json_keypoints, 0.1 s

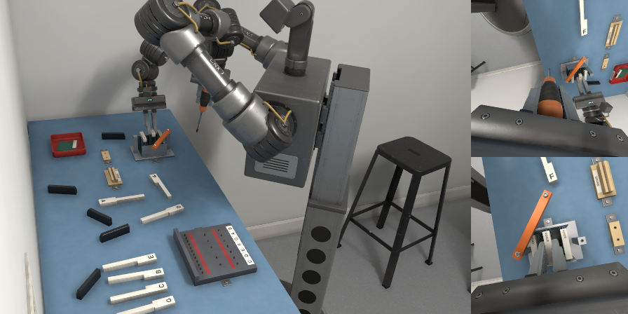R 520 -75 88, -26 34 -91, 80 60 0, 11. L 317 -13 268, 21 -23 -95, 96 22 16, 29. Base. Camera -78 1337 892, 17 -85 -50, -96 -25 9
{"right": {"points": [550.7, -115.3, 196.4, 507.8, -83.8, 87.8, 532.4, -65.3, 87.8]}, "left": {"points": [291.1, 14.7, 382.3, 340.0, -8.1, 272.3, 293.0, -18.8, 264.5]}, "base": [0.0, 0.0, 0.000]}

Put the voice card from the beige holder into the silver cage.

{"right": {"points": [550.6, -115.3, 184.3, 512.2, -80.6, 75.6, 528.2, -68.6, 75.6]}, "left": {"points": [291.1, 14.7, 382.5, 326.2, -11.2, 270.3, 306.8, -15.6, 267.0]}}
